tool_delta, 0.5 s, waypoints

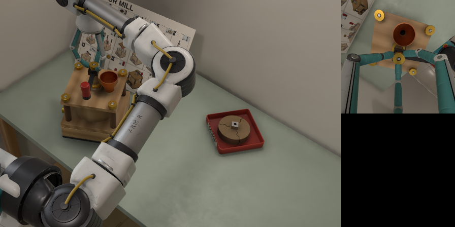R -167 1008 1111, 0 100 0, -40 0 -92, 22, tips 0 -16 198, 17 9 199, -15 9 198. Camera 1272, 5 74 67, 100 -7 0

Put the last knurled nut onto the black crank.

R499501500500500642485t500512496i482493494m513491495
